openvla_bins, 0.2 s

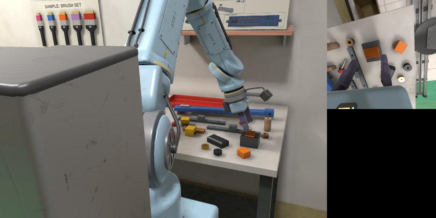R 254 51 897, 36 91 19, -42 34 -84, 57. Base. Camera 454, -5 -93 -35

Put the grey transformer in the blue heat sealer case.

132 130 126 146 113 165 201 128 128 128
